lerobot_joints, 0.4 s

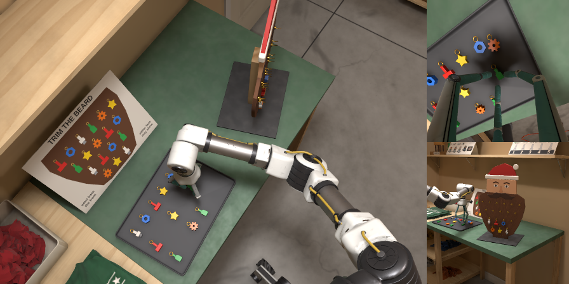R joints 48 21 -48 75 -134 99 -12, 573 -77 41, 0 0 -100, -67 -75 0, 33, tips 0 -23 199, 20 11 199, -20 11 200. Torso joints 500. Base. Camera 195 87 1415, 31 -23 -93, -66 -75 -3
{"j1.pos": 48.3, "j2.pos": 21.1, "j3.pos": -48.0, "j4.pos": 75.5, "j5.pos": -133.8, "j6.pos": 98.9, "j7.pos": -12.2, "grip.pos": 19, "thumb_x.pos": 0.0, "thumb_y.pos": -23.0, "thumb_z.pos": 199.1, "index_x.pos": 20.0, "index_y.pos": 11.3, "index_z.pos": 199.1, "middle_x.pos": -20.1, "middle_y.pos": 11.5, "middle_z.pos": 199.6, "t1.pos": 499.6, "forward.pos": 0.0, "left.pos": 0.0, "turn_left.pos": 0.0}

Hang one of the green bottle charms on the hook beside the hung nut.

{"j1.pos": 47.3, "j2.pos": 20.7, "j3.pos": -48.6, "j4.pos": 73.2, "j5.pos": -134.6, "j6.pos": 96.2, "j7.pos": -13.3, "grip.pos": 16, "thumb_x.pos": 0.0, "thumb_y.pos": -20.0, "thumb_z.pos": 199.1, "index_x.pos": 17.0, "index_y.pos": 9.9, "index_z.pos": 199.1, "middle_x.pos": -16.1, "middle_y.pos": 9.5, "middle_z.pos": 199.6, "t1.pos": 499.6, "forward.pos": 0.0, "left.pos": -0.1, "turn_left.pos": 0.0}
